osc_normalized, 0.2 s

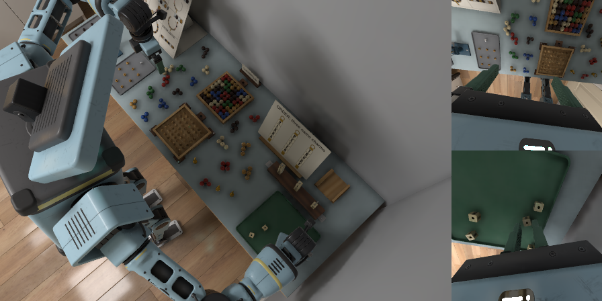R 409 -560 38, -1 -1 -100, 53 -85 0, 23. L 381 193 292, 0 0 -100, 0 -100 0, 110. Base. Camera 215 -527 1310, 17 29 -94, 82 -57 -3

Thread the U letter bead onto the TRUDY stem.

[-0.005, -0.003, -0.066, 0.000, 0.000, 0.000, 0.58, 0.000, 0.000, 0.000, 0.000, 0.000, 0.000, -1.00, 0.000, 0.000, 0.000]
